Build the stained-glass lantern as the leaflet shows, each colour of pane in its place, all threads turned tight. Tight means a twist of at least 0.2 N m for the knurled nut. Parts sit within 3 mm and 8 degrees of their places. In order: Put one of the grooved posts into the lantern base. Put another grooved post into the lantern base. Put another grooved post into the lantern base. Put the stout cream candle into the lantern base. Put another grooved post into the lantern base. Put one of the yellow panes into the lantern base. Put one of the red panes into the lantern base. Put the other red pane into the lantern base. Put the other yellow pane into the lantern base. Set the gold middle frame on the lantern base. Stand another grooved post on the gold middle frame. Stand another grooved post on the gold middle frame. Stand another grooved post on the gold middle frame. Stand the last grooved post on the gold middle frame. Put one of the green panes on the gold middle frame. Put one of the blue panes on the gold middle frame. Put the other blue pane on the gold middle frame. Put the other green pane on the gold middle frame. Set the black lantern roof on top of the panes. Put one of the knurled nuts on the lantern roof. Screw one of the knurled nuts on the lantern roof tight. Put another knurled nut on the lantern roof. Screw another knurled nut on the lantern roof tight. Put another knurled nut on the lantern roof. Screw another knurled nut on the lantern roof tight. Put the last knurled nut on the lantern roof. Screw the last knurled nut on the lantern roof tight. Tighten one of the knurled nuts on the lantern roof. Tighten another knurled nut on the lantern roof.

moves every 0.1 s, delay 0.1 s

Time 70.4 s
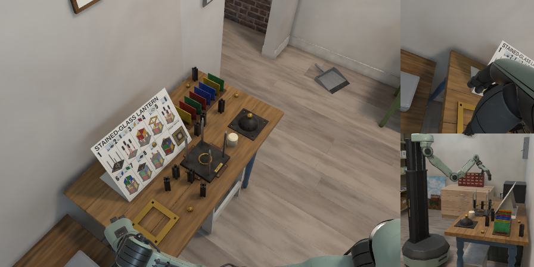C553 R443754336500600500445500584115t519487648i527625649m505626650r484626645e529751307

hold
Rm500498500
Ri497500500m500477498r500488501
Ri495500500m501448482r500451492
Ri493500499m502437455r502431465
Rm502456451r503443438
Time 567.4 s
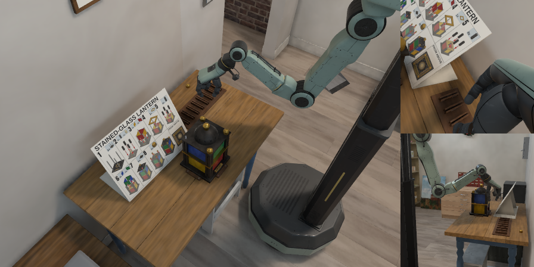C553 R510770522501600499400501502023t519527648i520585650m508553590r487549580e614750502

R485523545501512501500
R486524545501512500500
R486523544501512500500
R486523545501512501500
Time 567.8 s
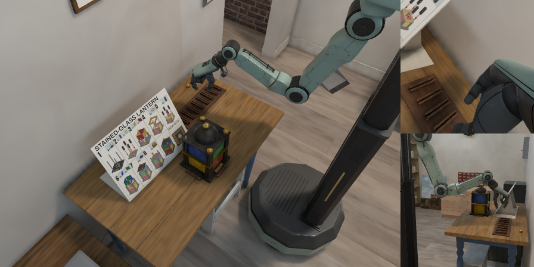C553 R504780542501600499402501521023t519527648i520585650m508553590r487549580e609748507

R486523545502511501500
R486523545502511501500
R486523545501512501500
R486523544501512501500
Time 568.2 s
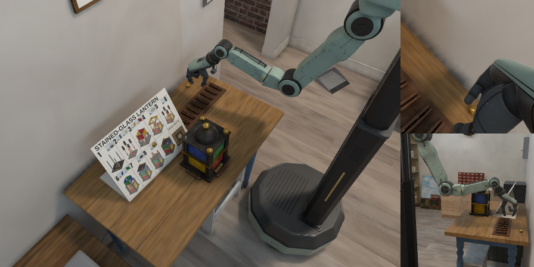C553 R497790562501600499407501538023t519527648i520585650m508553590r487549580e602744513

R486522543501511500500
R487521540501511500500
R489517533502509501500
R492514526502507501500
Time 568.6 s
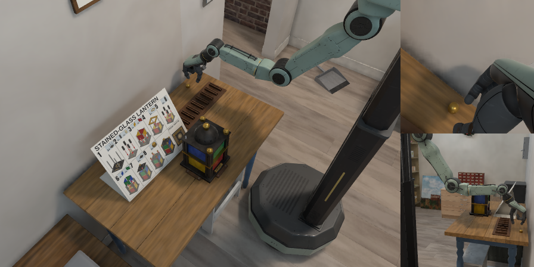C553 R491799580501600498415502553023t519527648i520585650m508553590r487549580e593737523

R495509518501505501500
R497505510501503501500
R499503504
hold
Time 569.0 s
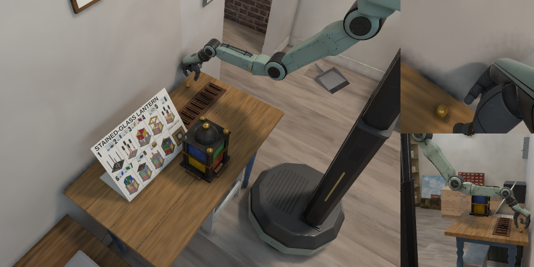C553 R489803587500600499419501558023t519527648i520585650m508553590r487549580e588733527

hold
R498502497
R496505494
R492509490
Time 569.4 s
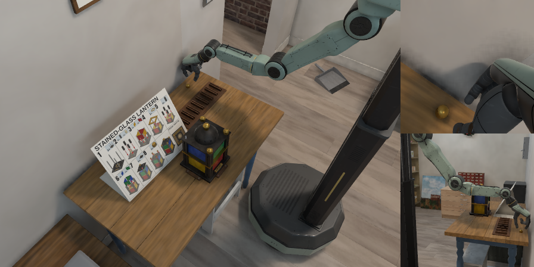C553 R489803586500600500419500558023t519527648i520585650m508553590r487549580e588733527

R490512487
R492515488
R495515492
R498511496
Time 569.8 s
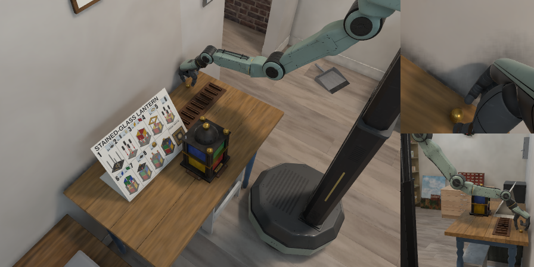C553 R485809581500600500419500558023t519527648i520585650m508553590r487549580e585731526

R500507499
R500504500
hold
hold
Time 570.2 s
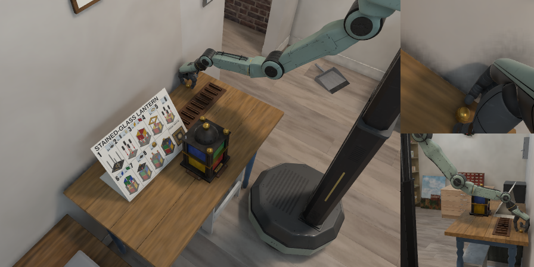C553 R484812581500600500419500558023t519527648i520585650m508553590r487549580e583730526

Rt500501500
Rt500505500i500496500
Rt500508500i500493500
Rt500510500i501490500
Rt500510500i501489500
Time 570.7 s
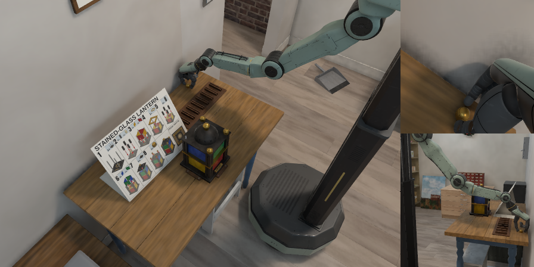C553 R485812581500600500419500558014t519533648i520580650m508552590r487549580e583730526

Rt500510500i501490500
Rt500501499i500498499m500500499r500500499
R501501500t501506497i501494497m500500496r500500496
Rt502510496i502490496
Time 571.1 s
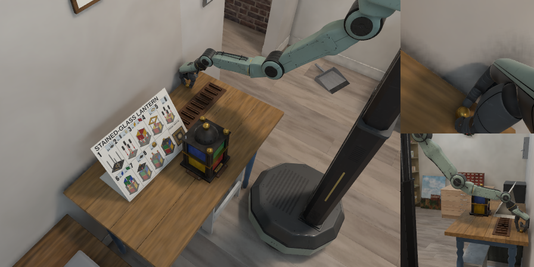C553 R485812581500600500419500558009t519536649i521576650m508553589r487549579e583730526

Rm500500496r500500496
Rt501512497i501489497m500500496r500500497
Ri501489497m500500496r500500497
Rm500500496r500501497
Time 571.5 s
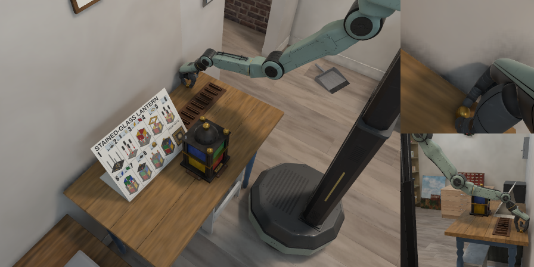C553 R485812581500600500419500558008t520537648i521575650m508553583r487549574e584730526

R500499500m500500496r500501497
R500495498
R500490495m500500497r500501497
R500483485
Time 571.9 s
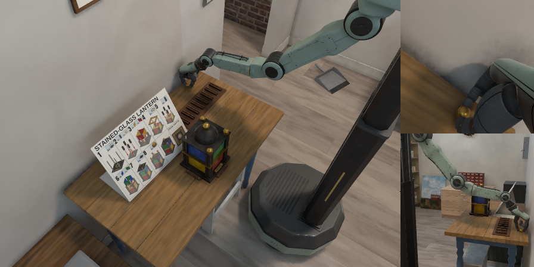C553 R485811580500600500419500558008t519537648i521576650m508553579r487550570e584731526

R500477475500498500500m500501497r500501498
R500473466
R500471460500497499500
R501471457500497499500
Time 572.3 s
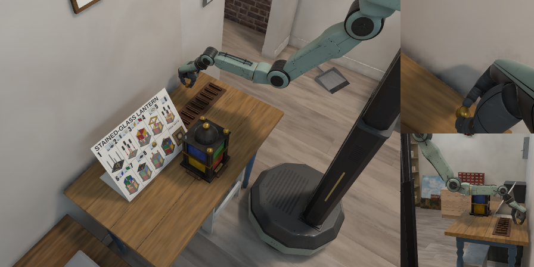C553 R485800568500600500417499556009t519537648i521576650m508554576r487551568e589737519

R501472457499497499500
R501473456499497499500
R500474455499497500500
R501477453499497499500
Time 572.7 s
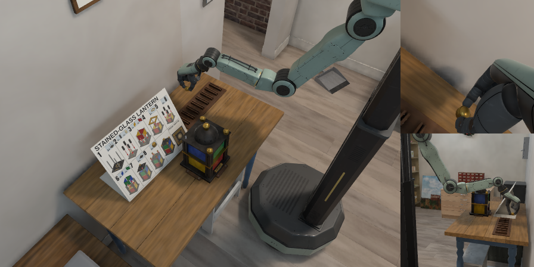C553 R485788549500600501415499553009t519537648i521576650m508554576r487551568e594741510

R500478452500497499500
R500479452500497499500
R500480452499497499500
R501482451499497500500
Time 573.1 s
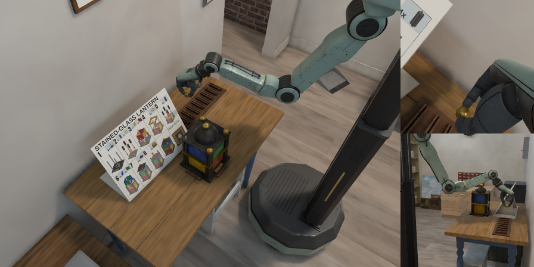C553 R486778528500600501413499549009t519537648i521576650m508554576r487551568e596743503

R501483450499497500500
R501483451499497499500
R500482451499497499500
R500482451500497499500
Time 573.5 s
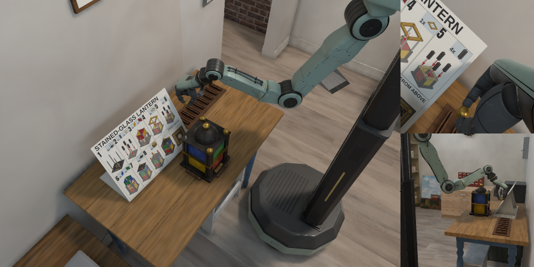C553 R487770506500600500411500545009t519537648i521576650m508554576r487551568e596744496

R501482452500497499500
R501482451499497500500
R500482451499497500500
R500482452
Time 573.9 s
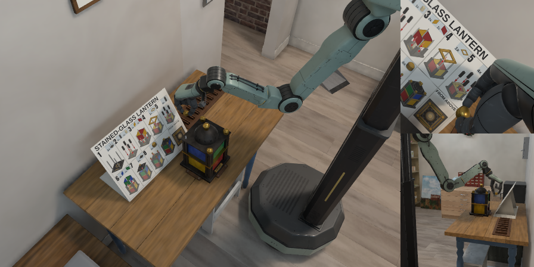C553 R487762485500600500409500541009t519537648i521576650m508554576r487551568e594742488

R501482452500497499500
R501482453
R501485456499497500500
R501495465499497500500
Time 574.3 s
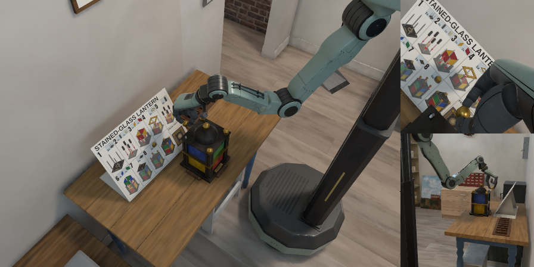C553 R487754463500600501408500538009t519537648i521576650m508554576r487551568e589739479

R501505475
R500508487499498500500
R500509496
hold
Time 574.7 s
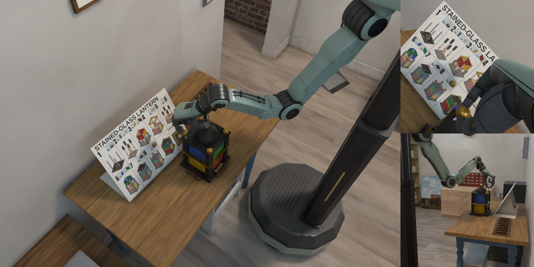C553 R488756454500600500406500535009t519537648i521576650m508554576r487551568e589738475

R500501501
hold
hold
R500501500
R501503500
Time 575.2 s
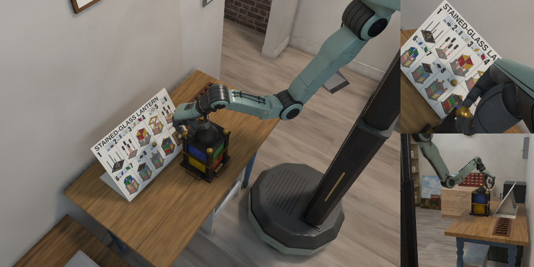C553 R488757454500600500406500535009t519537648i521576650m508554576r487551568e589738475

R501505500
R501505500
R501505500
R500506500
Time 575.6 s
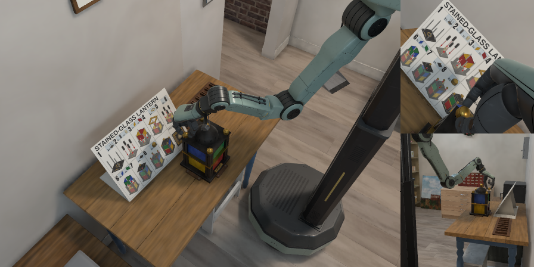C553 R488759454500600500406500535009t519537648i521576650m508554576r487551568e590739475

R500506500
R500505500
hold
hold
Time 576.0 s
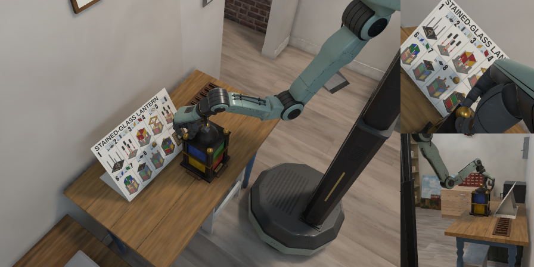C553 R488761454500600500406500535009t519537648i521575650m508554576r487551568e591739475

R500501500t501507498i501493498m500500501r500500501
Rt500498500i500502500m500500502r500499502
Rt499495500i500505500m500500503r500499503
Rt495497500i505503500m500500503r500499503
Rt489501500i511499500m500500503
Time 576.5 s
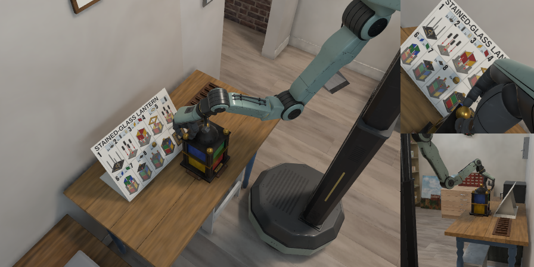C553 R488762454500600500406500535012t519535648i521578650m508554578r487550570e591739476

Rt485506500i514494500r500500502
Rt487508500i512492500m500500502r500500502
Rt495509500i505492500
Rt503509500i498492499m500500502r500500501
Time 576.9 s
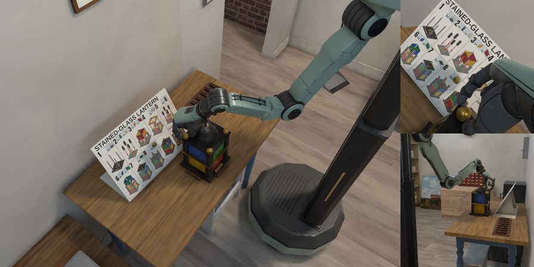C553 R488762454500600500406500535007t503538648i536574650m508554581r487550573e591739476

Rt507510499i494491498r500500501
Rt508506500
Rt508505499i496495498r500500501
Rt509504499i496495498m500500501
